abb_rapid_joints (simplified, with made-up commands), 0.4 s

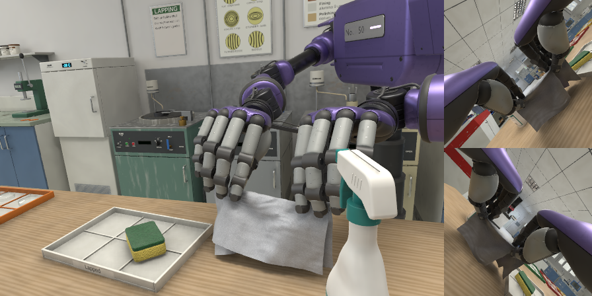R joints 72 -22 -88 55 3 -18 57, 746 585 125, 43 54 -72, 23 71 67, 0, tips 26 70 218, 37 91 221, 7 86 219, -22 88 213, -48 92 191. L joints -11 74 -10 139 -20 -88 82, 622 693 129, 46 54 -71, -66 -33 -68, 0, tips 26 -72 217, 37 -94 220, 7 -89 219, -22 -88 213, -49 -92 191. Torso joints 500. Camera 825 1170 373, -10 -96 -26, -99 13 -7
T_ROB_R: MoveAbsJ [72.4,-21.6,-88.0,55.3,3.5,-17.7,56.8], v10, fine, tool0;
T_ROB_R: g_MoveTo 0.0;
T_ROB_R: Set_thumb [26.0,69.6,218.0];
T_ROB_R: Set_index [37.0,91.5,220.6];
T_ROB_R: Set_middle [7.2,86.2,218.6];
T_ROB_R: Set_ring [-21.5,88.0,213.0];
T_ROB_R: Set_little [-48.5,91.8,191.4];
T_ROB_L: MoveAbsJ [-11.4,74.4,-10.2,139.3,-19.7,-88.3,81.8], v10, fine, tool0;
T_ROB_L: g_MoveTo 0.0;
T_ROB_L: Set_thumb [26.3,-72.4,217.4];
T_ROB_L: Set_index [37.2,-94.4,220.4];
T_ROB_L: Set_middle [7.3,-88.6,219.5];
T_ROB_L: Set_ring [-21.7,-88.2,212.6];
T_ROB_L: Set_little [-48.6,-92.0,191.3];
Set_torso [500.3];

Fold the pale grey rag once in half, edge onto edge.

T_ROB_R: MoveAbsJ [69.3,-22.4,-85.4,53.6,-2.4,-16.0,57.3], v40, fine, tool0;
T_ROB_R: Set_thumb [31.1,109.8,201.4];
T_ROB_R: Set_index [34.5,67.1,210.5];
T_ROB_R: Set_middle [8.0,77.1,214.0];
T_ROB_R: Set_ring [-21.5,88.8,213.0];
T_ROB_L: MoveAbsJ [-11.7,73.7,-10.9,138.4,-21.4,-88.0,82.1], v20, fine, tool0;
T_ROB_L: Set_thumb [30.8,-109.8,201.2];
T_ROB_L: Set_index [34.9,-71.6,211.2];
T_ROB_L: Set_middle [8.1,-78.2,214.5];
T_ROB_L: Set_ring [-21.7,-88.5,212.6];
